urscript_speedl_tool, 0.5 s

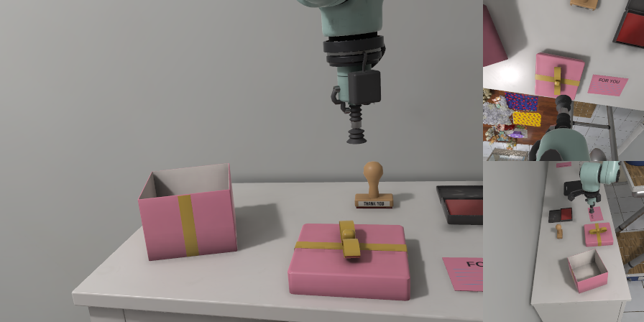R 129 159 568, 0 100 0, 99 0 15, 40. Camera 320, -3 28 96, 99 10 0

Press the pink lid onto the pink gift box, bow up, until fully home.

speedl(in_tool([-0.004, 0.038, 0.100, 0.00, 0.00, -0.65]), a=5)
rq_move(0)
